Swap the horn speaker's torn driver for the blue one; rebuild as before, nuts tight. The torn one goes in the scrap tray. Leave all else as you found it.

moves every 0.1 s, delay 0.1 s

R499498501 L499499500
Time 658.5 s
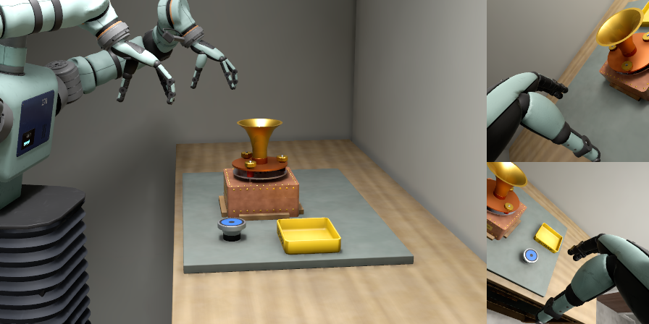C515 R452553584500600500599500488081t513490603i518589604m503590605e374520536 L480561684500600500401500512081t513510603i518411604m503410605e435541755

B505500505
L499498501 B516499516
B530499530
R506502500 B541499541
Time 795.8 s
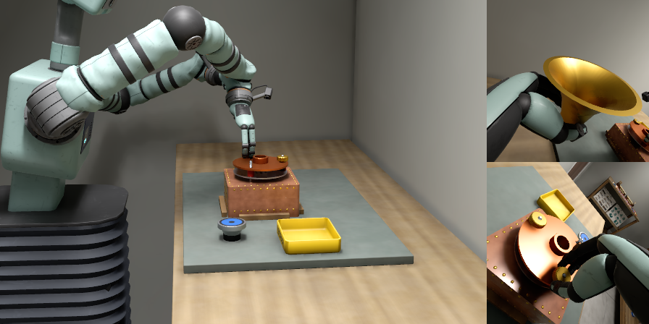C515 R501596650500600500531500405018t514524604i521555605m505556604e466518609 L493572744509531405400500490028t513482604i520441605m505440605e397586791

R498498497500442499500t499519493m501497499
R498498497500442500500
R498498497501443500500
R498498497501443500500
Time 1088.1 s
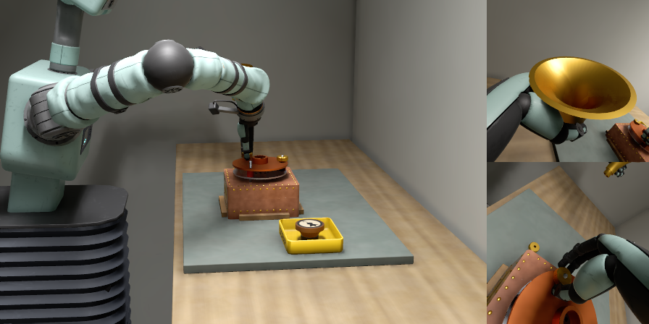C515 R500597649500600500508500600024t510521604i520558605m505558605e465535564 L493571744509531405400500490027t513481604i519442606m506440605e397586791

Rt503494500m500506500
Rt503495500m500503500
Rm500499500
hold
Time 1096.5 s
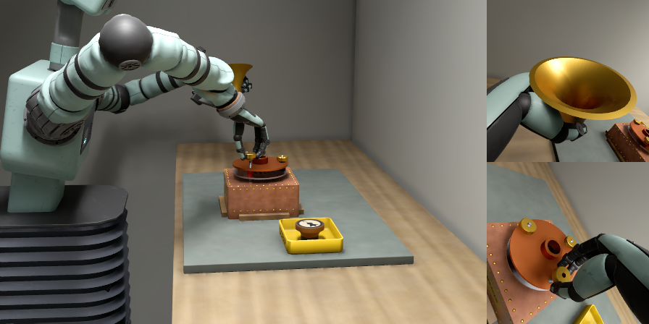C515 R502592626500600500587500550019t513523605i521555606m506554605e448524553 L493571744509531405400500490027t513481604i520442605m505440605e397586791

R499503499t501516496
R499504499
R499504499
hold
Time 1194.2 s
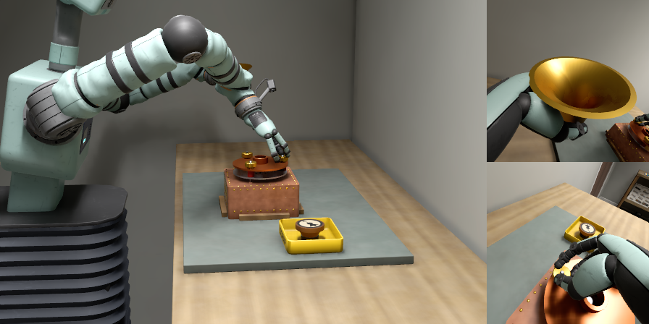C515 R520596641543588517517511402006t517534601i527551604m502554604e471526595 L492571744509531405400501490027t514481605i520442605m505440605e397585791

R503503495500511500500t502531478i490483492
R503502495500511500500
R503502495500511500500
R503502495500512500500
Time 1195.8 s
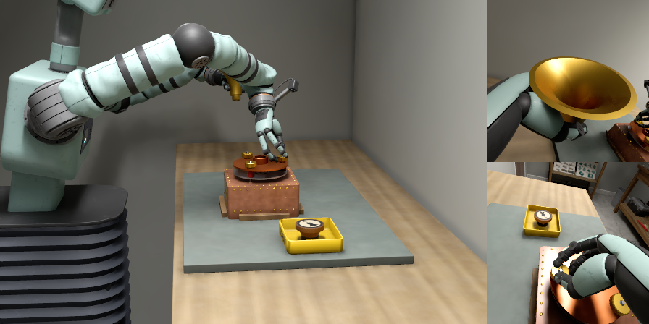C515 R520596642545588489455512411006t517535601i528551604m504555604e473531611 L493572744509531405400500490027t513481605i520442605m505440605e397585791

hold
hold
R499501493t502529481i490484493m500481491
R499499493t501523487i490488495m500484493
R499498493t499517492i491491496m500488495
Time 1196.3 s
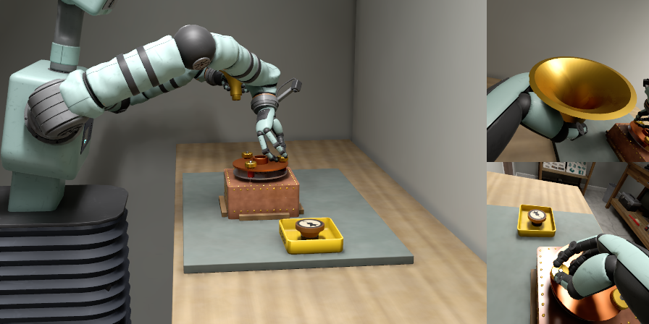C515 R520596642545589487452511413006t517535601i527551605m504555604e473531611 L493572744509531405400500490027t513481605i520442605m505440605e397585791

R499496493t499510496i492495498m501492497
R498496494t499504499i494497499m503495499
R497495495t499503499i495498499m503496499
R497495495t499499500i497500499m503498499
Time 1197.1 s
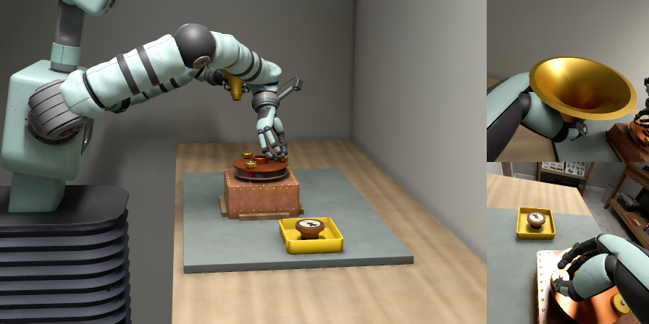C515 R520594640544589486451511414024t513523604i521558605m504560605e472530611 L493571744509531405400501490027t513481605i520442605m505440605e397585791

Ri499502500m501502500
Rt500499500
hold
hold
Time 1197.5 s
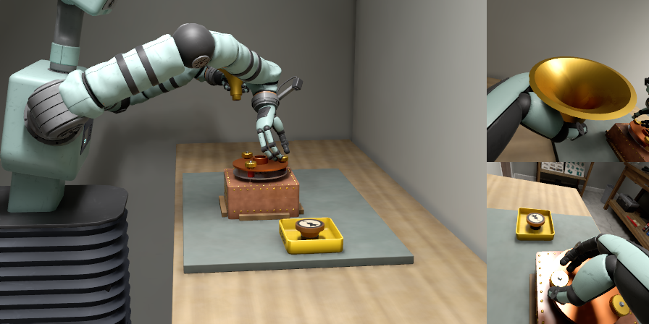C515 R520594640544589486451510414033t513516604i520562605m505562605e472530612 L493572744509531405400500490027t513481605i520442605m505440605e397585791

hold
hold
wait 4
R499495498500492500500 Lt499487497i499506499m501506499
R499492498500483500500e499495486
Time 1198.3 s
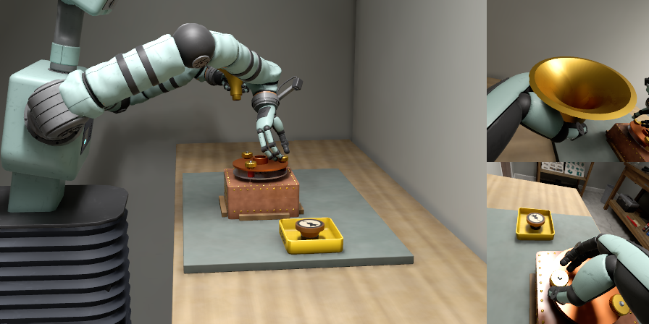C515 R520594640544589486452510413033t513517604i520562605m505562605e472529611 L493571744509531405400500490027t513481605i520442605m505440605e397585791

R498493497500472500500e498492476
R498497495500463500500
R499498495501459500500
R499499496501461500500 Lt502487497m499507498
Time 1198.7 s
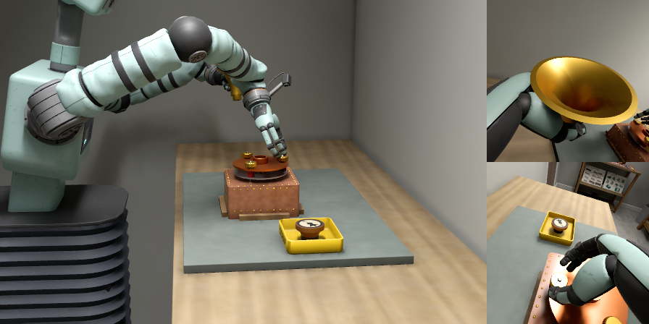C515 R520592640545589508497510401033t513517604i520562605m505563605e470525596 L493571744509531405400501490027t511481605i520442605m506440606e397585791

R499499498500476500500
hold
hold
hold
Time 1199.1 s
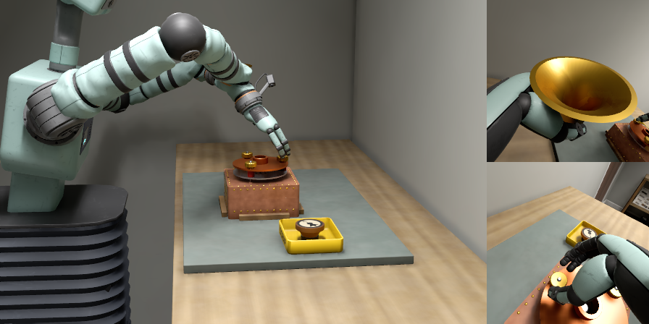C515 R520592640541589521526510404033t513517604i520562605m505563605e469524591 L493571744509531405400500490027t512481605i520442605m505440605e397585791

R499503498
R499507497
R499509498
R499508499t500503500i500498500m500498500
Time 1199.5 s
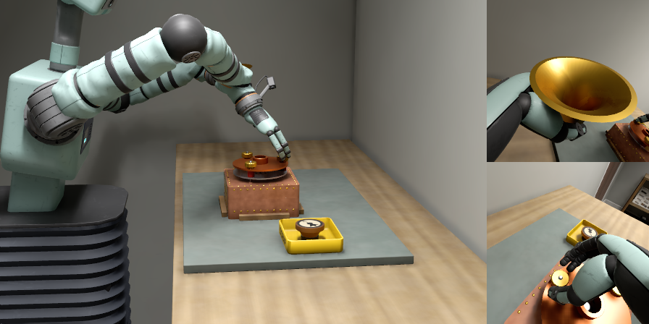C515 R520595640541589521526511404033t513517604i520562605m505563605e470526591 L493571744509531405400500490027t512481605i520442605m505440605e397585791

R499504499t500505500i500496500m500496500
Ri500496500
R500502500501501500500t500504500i500496500 Lt503487497
R500502500t500504500i500496500m499497501
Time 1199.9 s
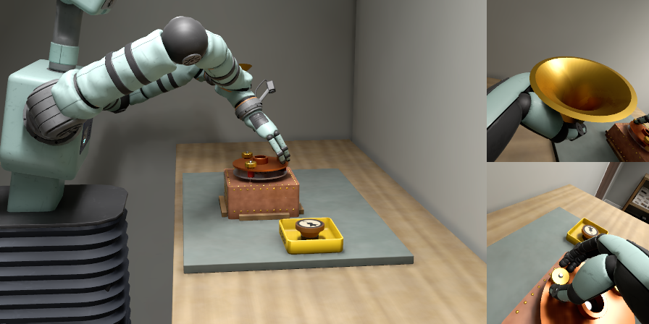C515 R520596639541589520526510404026t513521604i520558605m506560604e470526591 L493571744509531405400501490027t512481605i520442605m505440605e397585791

R499502500501501500500t500499500i500496500
R499502499500501500500i500495500m500497501
R499502499500501500500i500501500
Ri500501500m500498502
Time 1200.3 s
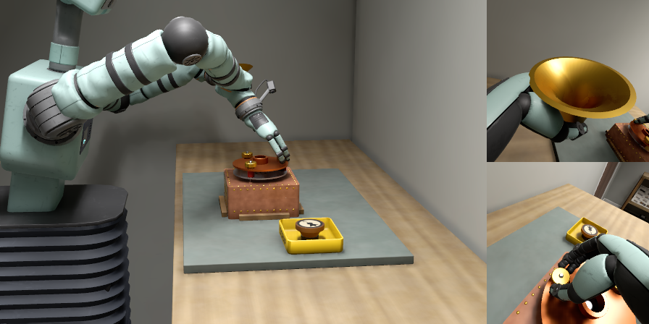C515 R520596639542589520524510403023t513520605i520555606m506556604e471526591 L493571744509531405400500490027t514481605i520442605m505440605e397585791

R499501501501501500500m499498502
Rm499497501
Rt500509499i499495499m499498500
R500502500500501501500t502526491i498486496m499489496
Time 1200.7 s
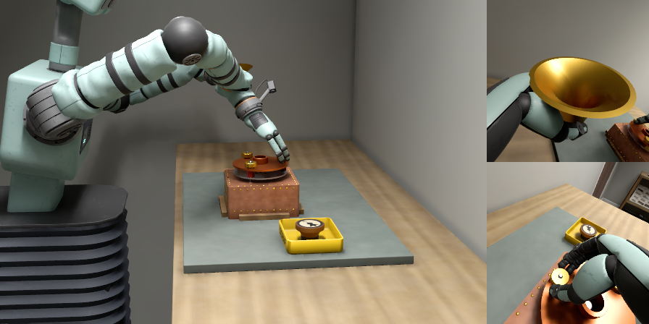C515 R520596639543588519523510403024t513520604i520556606m506555605e471526592 L493571744509531405400501490027t514481605i520442605m505440605e397585791

Rt505540479i497479491m499482491
R499502500501502500500t507543475i497477490m498480490 Lt500487497
R499501500501505500500i497476489m498479489
R500500501501509500500m496479490
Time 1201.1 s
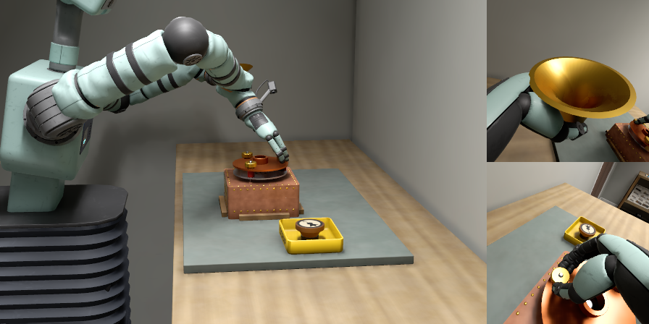C515 R520596639542589518520510403018t512524604i520554605m509554604e471526593 L493571744509531405400501490027t513481605i520442605m505440605e397585791

R500500501500511500500t508541475
R500501500500511499500
R500501500500511499500
R500501500500511500500
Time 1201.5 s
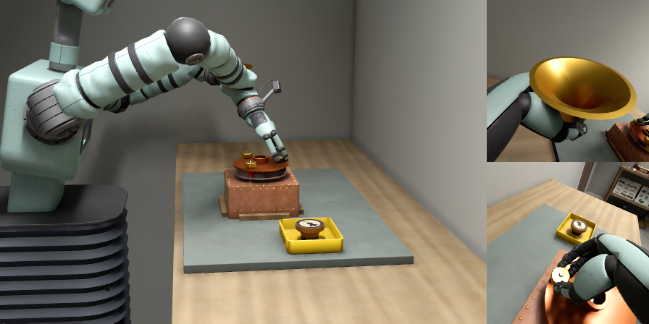C515 R520596640545588511505510401015t510525603i520554605m503552603e472527598 L493571744509531405400501490027t513481605i520442605m505440605e397585791

R500501500501511500500i496475488m501482491
R500501500501511500500
R500501500500511500500
R500501500500511500500
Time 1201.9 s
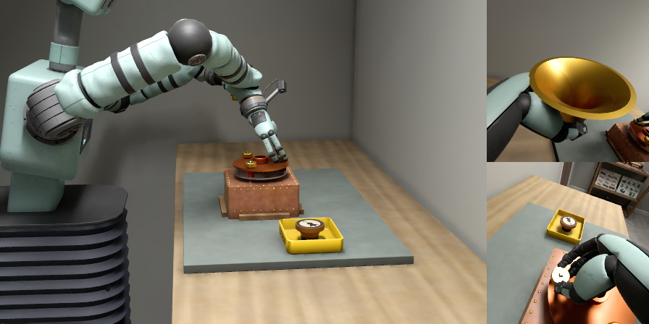C515 R520596640546589504489511401015t508526603i520554605m503552603e472528602 L493571744509531405400501490027t513481605i520442605m505440605e397585791

R500501500500511500500
R500501500500511500500t512540476i496474488
R500501499500512500500
R500501500500512500500
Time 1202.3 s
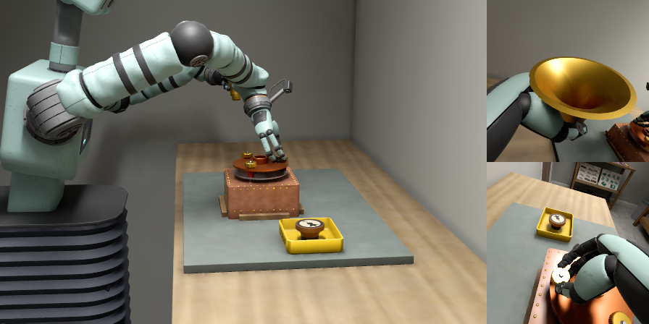C515 R520596640546589497473510404015t508526603i520554605m503552603e473529606 L493571744509531405400501490027t513481605i520442605m505440605e397585791

R500501500501511499500t513540475
R500501499501511499500
R500501499500512500500
R500501499500511500500
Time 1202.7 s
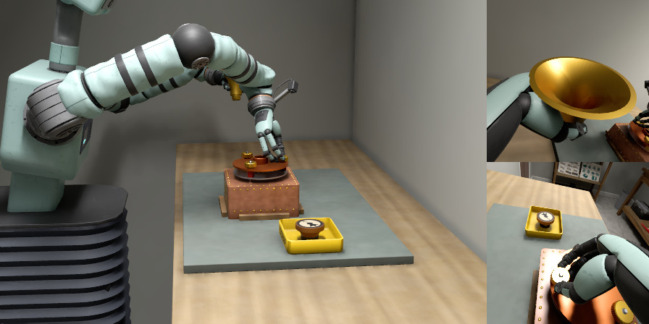C515 R520596640545589489458511410015t509525603i520554605m503552603e473531610 L493571744509531405400501490027t513481605i520442605m505440605e397585791

R500501499500507500500
Rt513540475i496473487m501482492
hold
hold
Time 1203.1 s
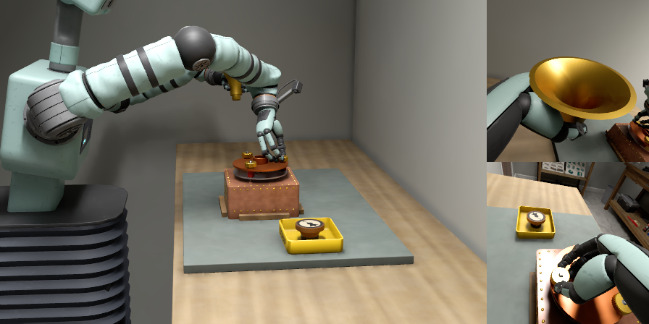C515 R520596640544589486451510413016t510525603i520554606m505553604e473532611 L493571744509531405400501490027t513481605i520442605m505440605e397585791

Rt509533484i496479491m498486494
Rt502512497i498492498m499495499
Rt499500500i500501500m499500500
Rt500499500m501501500
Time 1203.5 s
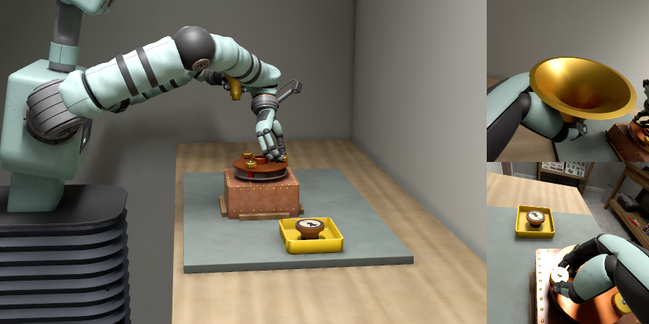C515 R520596640544589486451510414018t510524604i520555606m505553604e473532611 L493571744509531405400501490027t513481605i520442605m505440605e397585791

Rt500499499i500502500m501502500
Rt501499499i500502499m500503500
Rt501495499i500505499m500507501
Rt502492500i500507499m500511502
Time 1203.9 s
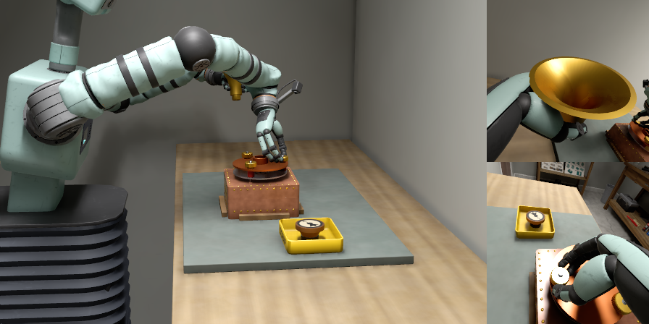C515 R520596640544589485450510414022t510521603i520557605m505554603e473532611 L493571744509531405400500490027t513481605i520442605m505440605e397585791

Rt502494501i500504500m500513503
Rt502498501m500514503
Rm500514503
Rm500513503
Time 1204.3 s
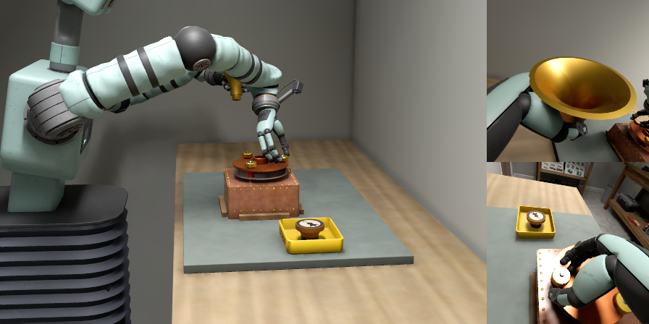C515 R521596640544589485450510414034t512515604i520562605m505561603e473532612 L493571744509531405400500490027t513481605i520442605m505440605e397585791

Rm500512503
R499501498m500512503
Rm500511504
R499501498m499511504
R499501497501497500500
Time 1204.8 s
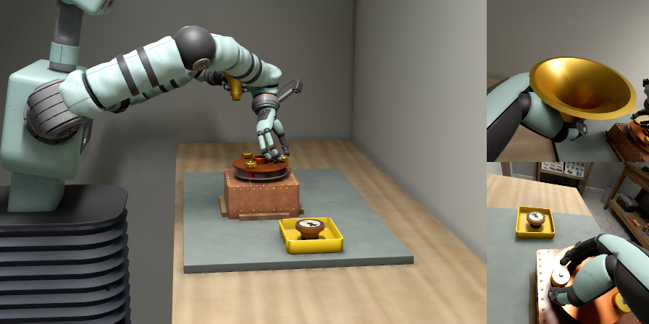C515 R520596640544589485450510414035t512516604i520562605m506565604e473531612 L493571744509531405400501490027t513481605i520442605m505440605e397585791

R499500496501485500500
R499500495500473500500
R499500494500467499500
R499501495501466499500m500508502e498496467
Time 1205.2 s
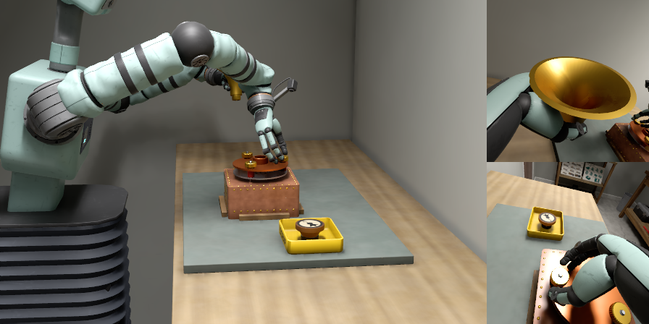C515 R520595640546589498476510403036t512516604i520562605m505567606e472527603 L493571744509531405400501490027t513481605i520442605m505440605e397585791

R500501496501466500500
R501502497500468500500m500505501
R501503498500480500500m500504501
R501504499t500502500i500498500m500499500
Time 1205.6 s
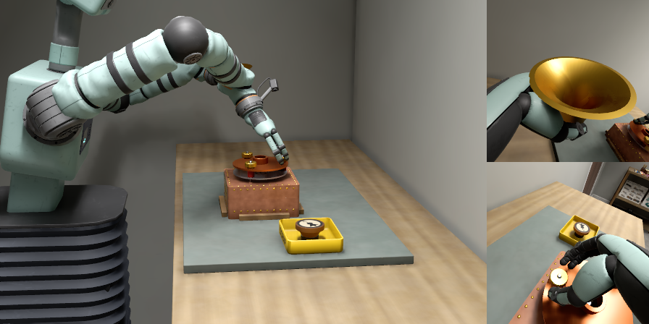C515 R520595640542589519523510403037t512516604i520562605m505569606e470526591 L493571744509531405400501490027t513481605i520442605m505440605e397585791

Rt500504500i500496500m500495499
R501504500i500496500m500494499
Rt500503500i500496500
Rt500503500i500496500
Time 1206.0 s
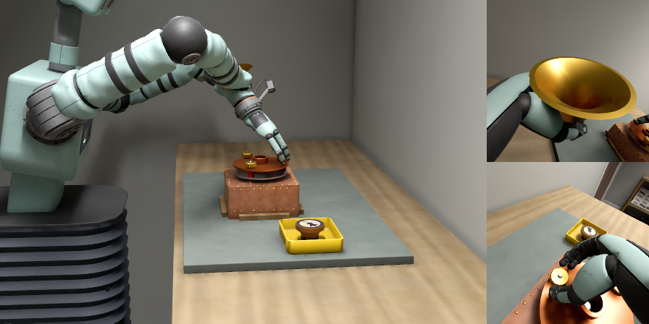C515 R520596639542589520525509404030t513519604i520559605m506566604e470526591 L493571744509531405400500490027t513481605i520442605m505440605e397585791

R499501500501501500500i500496500m499496501
Rt500503500i500496500
R499501500501501500500t500498500i499500500m499496501
Rm499496501
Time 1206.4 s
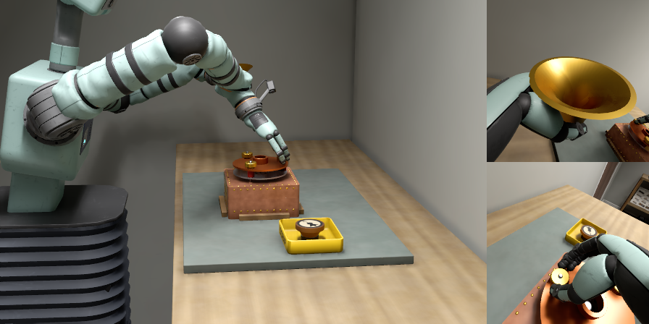C515 R520596639542589519524509403026t512521604i521555605m506563604e470526591 L493571744509531405400501490027t513481605i520442605m505440605e397585791

R499502500501501500500m499496501
Rm499496501
R499502500501501501500m499496500
Rm499496500
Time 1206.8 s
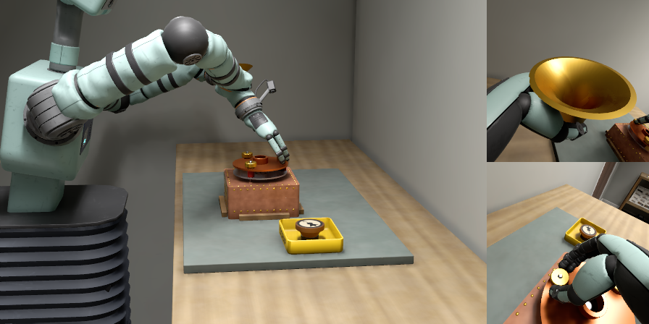C515 R520596639543588519523510403027t512519604i519556605m506559605e471526592 L493571744509531405400501490027t513481605i520442605m505440605e397585791

R499501501501501500500m499496500
R499501501501502500500
R499501500501505500500m500497501
R499501500500509500500t502517496i499492498m500494499
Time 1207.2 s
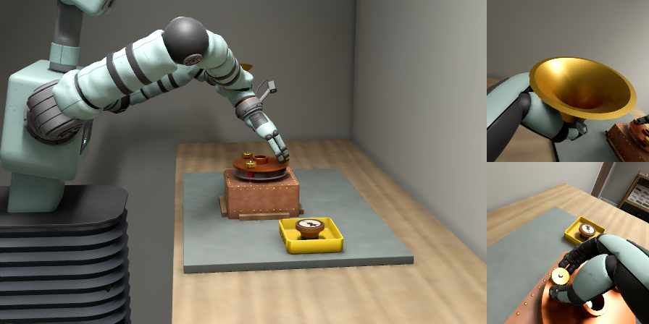C515 R520596639543589518520510403025t512519604i520556605m506556604e471526593 L493571744509531405400500490027t513481605i520442605m505440605e397585791

R499501501500511500500t504533487i498483494m499487494
R499501501501511500500t506543476i497478490m498481490
R499501501501510500500t507540477i497478490
R499500500500511500500t509540477i499475489m500481491
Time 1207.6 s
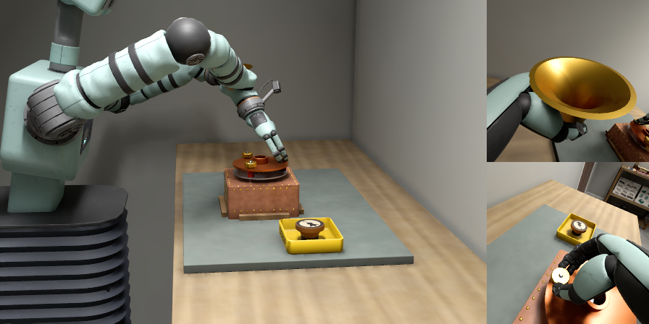C515 R521596640545588512505510401017t510525603i515556605m502552603e472527597 L493572744509531405400500490027t513481605i520442605m505440605e397585791

R498500500500511500500i502473488m504485493
R499500500501511500500i500474489
R501499500501511500500m499483492
R501499500500511500500
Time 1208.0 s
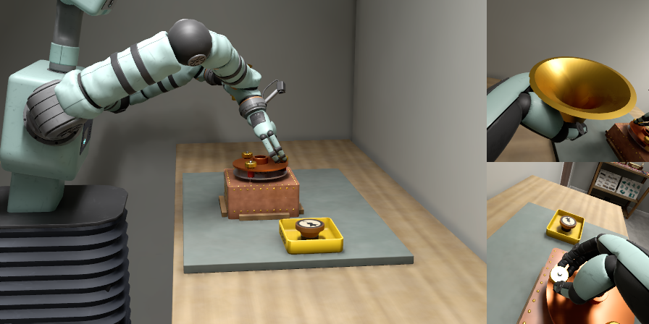C515 R520596640546589504489511401015t510526603i521554605m506552603e472528602 L493571744509531405400501490027t513481605i520442605m505440605e397585791

R500500500500511500500
R500500500500512499500
R500500499500512499500
R501500499500511500500t512537478i495473487m501487493
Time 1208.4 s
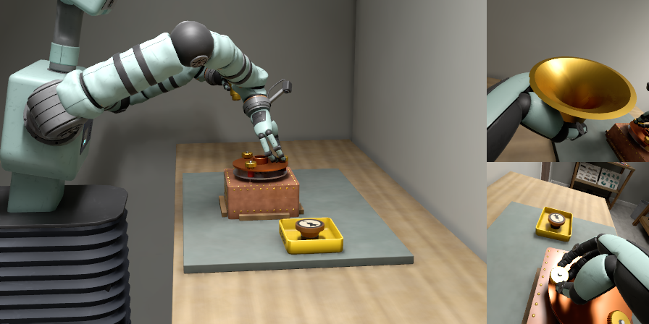C515 R520596640546589496473510404012t507528602i521555605m503549602e473529606 L493571744509531405400501490027t513481605i520442605m505440605e397585791

R502500499500511500500
R502500499500511500500
R501500498500511499500t515534479i494472486m503491496
R500500498500510499500
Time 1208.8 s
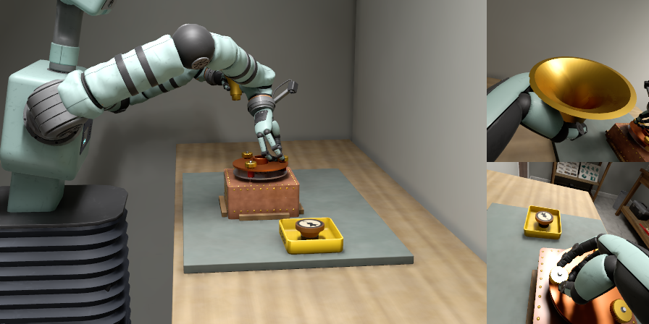C515 R520596640544589489458510410008t505530601i522554605m501546601e473531610 L493571744509531405400501490027t513481605i520442605m505440605e397585791

R501500498500507499500
hold
R502499497t516532480i494471485m501489494
hold
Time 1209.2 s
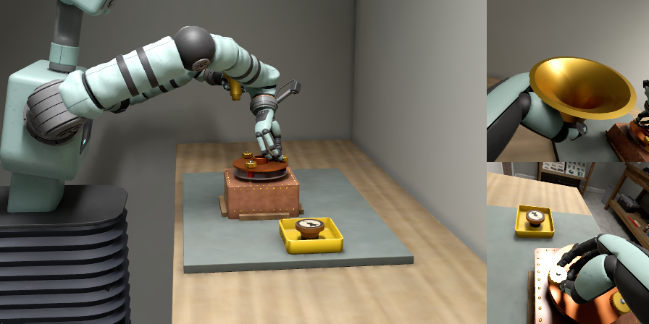C515 R519596641544589486451510413007t506531601i522554605m504547602e473532611 L492571744509531405400501490027t513481605i520442605m505440605e397585791

Rt514526487i495477490m500492496
Rt504509498i498492498m499497499
Rt500496501i502501500m498501500
Rt501495501i502502500m499502500
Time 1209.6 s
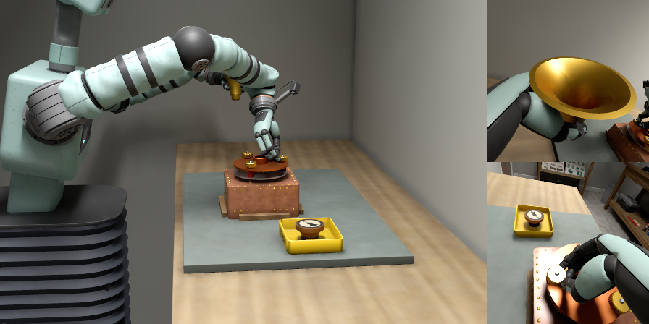C515 R519596640544589486451510413003t504534600i519555605m504546602e473532611 L492571744509531405400501490027t513481605i520442605m505440605e397585791

Rt502495501i502502500m499503500
Rt503495501i501502500m500504500
Rt504491502i501505500m500508502
Rt507487503i499507500m501515503
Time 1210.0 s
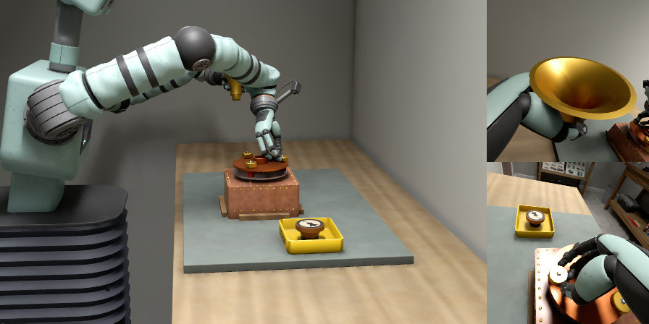C515 R520596641544589486451510413012t504528601i522558606m504548601e473532611 L493571744509531405400500490027t513481605i520442605m505440605e397585791

Rt509486504i499504500m501518504
Rt506493503m501518504
Rt502498501i499499500m502515503
Rt500501500m502514503
